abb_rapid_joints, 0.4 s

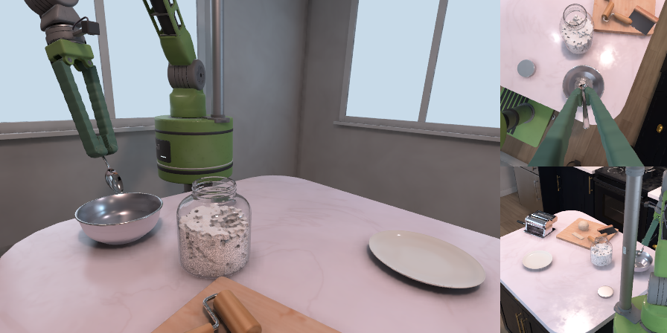R joints -36 35 93 20 52 83, 511 430 207, -14 24 -96, 86 51 0, 6. Torso joints 129. Camera 643 1084 324, -63 -73 -26, -76 65 2
MoveAbsJ [-36.2,35.1,92.8,20.2,52.1,83.4], vmax, fine, tool0;
g_MoveTo 5.6;
Set_torso [129.4];

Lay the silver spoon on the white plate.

MoveAbsJ [-38.6,35.1,90.5,22.5,52.5,84.9], vmax, fine, tool0;
g_MoveTo 0.2;
